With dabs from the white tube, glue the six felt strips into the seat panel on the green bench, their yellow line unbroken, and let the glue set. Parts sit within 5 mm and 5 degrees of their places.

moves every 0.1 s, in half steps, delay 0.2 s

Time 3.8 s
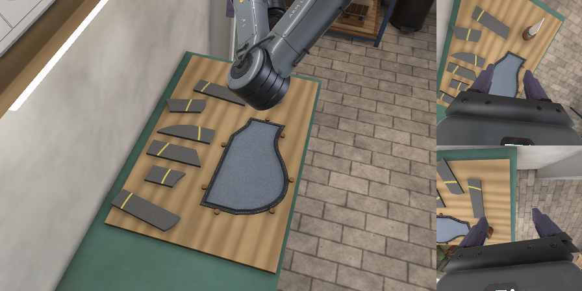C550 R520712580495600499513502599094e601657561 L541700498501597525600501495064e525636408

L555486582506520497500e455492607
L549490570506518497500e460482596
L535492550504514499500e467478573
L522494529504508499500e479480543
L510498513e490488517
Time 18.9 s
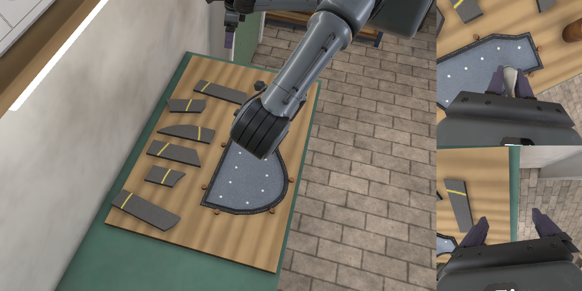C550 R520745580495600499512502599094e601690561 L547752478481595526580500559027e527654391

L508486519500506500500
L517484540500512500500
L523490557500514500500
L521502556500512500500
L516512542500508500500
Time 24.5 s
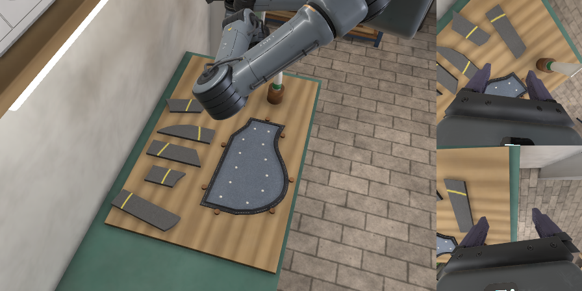C550 R520745580495600499513502599094e601690561 L523734507485595529588500547076e510657416

L418556458500448502500
L420556456500448500500
L420554458500448500500
L422554460500450502500
L429552463500454502500
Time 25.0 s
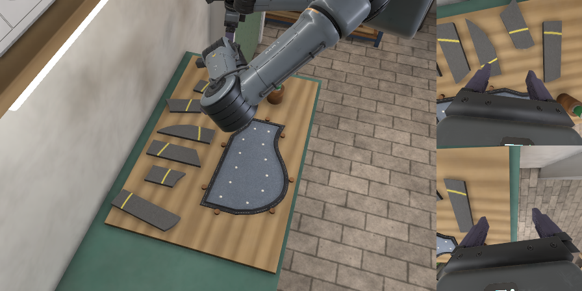C550 R520745580495600499512502599094e601690561 L500750496472595517554500584076e514658410

L446548469500464502500
L461542479500474502500
L480534488500486500500
L494526497
L498516498
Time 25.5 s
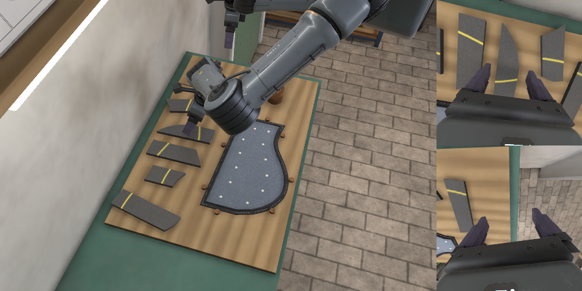C550 R520745580495600499512502599094e601690561 L487762488468594508526500597076e515662413

hold
L500502500
hold
hold
hold
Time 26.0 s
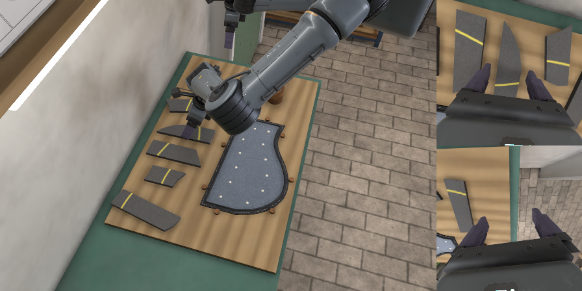C550 R520745580495600499512502599094e601690561 L486765488468594508526500597076e516662413

L500508502500498500500
L502518502
L502524502
L502520500
L500512498
hold
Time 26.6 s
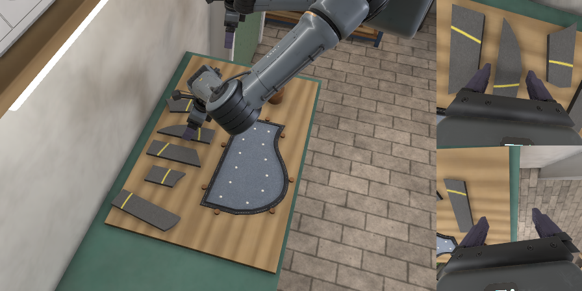C550 R520745580495600499512502599094e601690561 L487769488468594508525500597076e516664415

L500500500
L500498502500500500460
L500500500500500500460
L500500500502500500460
hold
hold
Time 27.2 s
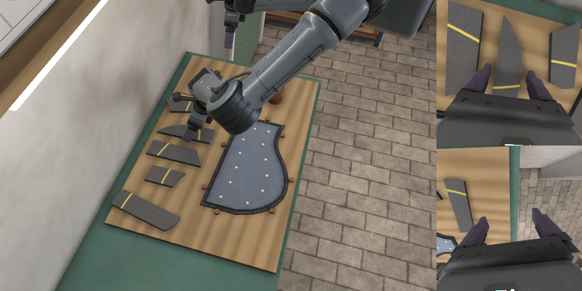C550 R520745580495600499512502599094e601690561 L487770488468594509525500597076e516664415

L500500500500500500460
L500500500500500500490
L500500500500500500490
L500500500500500500490
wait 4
L500488500
L500474500500498500500
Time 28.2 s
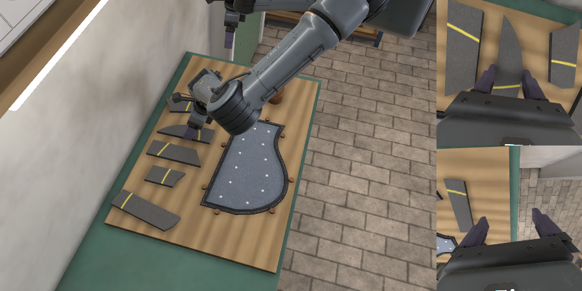C550 R520745580495600499512502599094e601690561 L487770488468594509525499597057e516664415

L501456494498490500500
L506448483498480500500
L514464468500462500500
L520488453500444500500
L526498448498434500500
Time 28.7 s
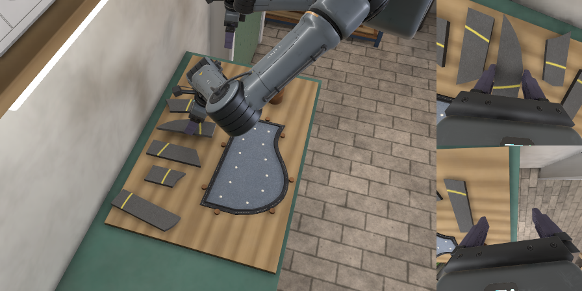C550 R520745580495600499512502599094e601690561 L488759484467594503508500600057e517662411

L526500448498432500500
L526502448500432500500e517524508
L527502446498432500500
L528500448498434500500
L530502448498432498500e501508510
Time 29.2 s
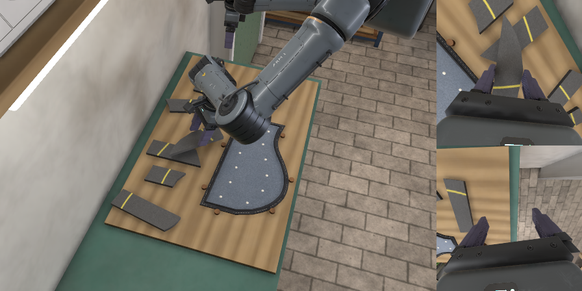C550 R520745580495600499513502599094e601690561 L494759471470594485453499588057e521667410

L530502450500432498500e473480511
L526500448498432500500e455458508
L527500446498432498500e460456501
L530500448500432498500e475462491
L532500450500432498500e484466484
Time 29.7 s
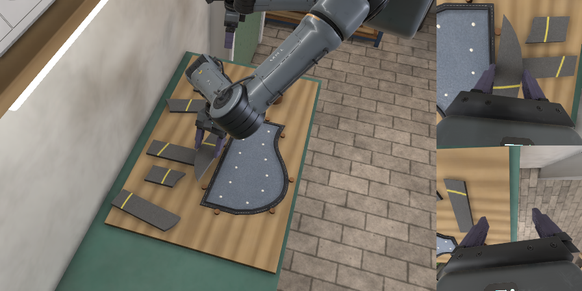C550 R520745580495600499512502599094e601690561 L503759456487594468407499536057e516662412

L532500452500432498500e485462480
L530500452500434498500e487458477
L530500452500434500500e492458473
L530500454500432500500e503464463
L531500456500432500500
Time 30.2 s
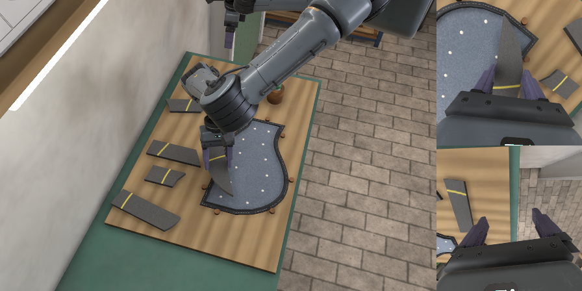C550 R520745580495600499512502599094e601690561 L511759442509594467404500472057e513652406

L531500456500434498500
L529498456500434500500
L527498456500434500500
L527500458502436500500
L524508465502444500500
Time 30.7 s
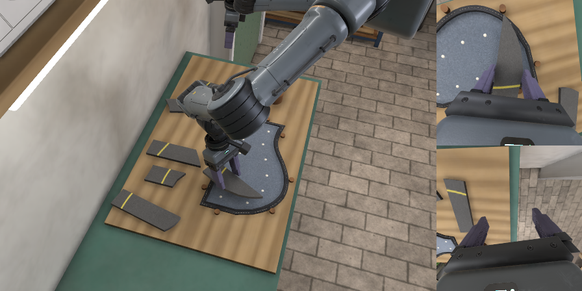C550 R520745580495600499513502599094e601690561 L520759430527594479441499419057e518644393

L517514472500456500500
L510520483500474500500
L503524496
L500518500
L500508500500500500500
